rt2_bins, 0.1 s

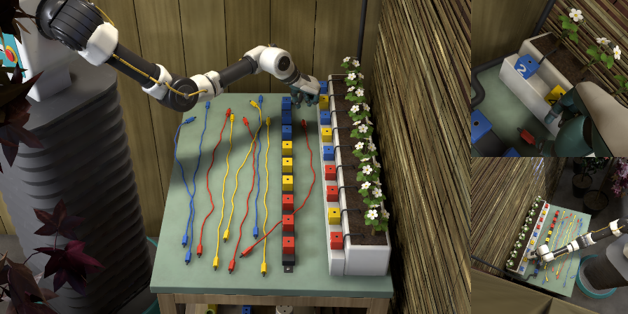R 594 -439 88, 4 7 -100, 82 -57 -1, 11, tips 15 27 124, 15 63 125, 6 43 74, -10 41 66, -21 39 60. Base. Camera -715 -1370 1242, 55 52 -65, 66 -75 -4

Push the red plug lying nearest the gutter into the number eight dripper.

0 128 128 127 128 128 128 255 128 128 128 128 128 128 128 128 128 128 128 128 128 128 128 128 128 128
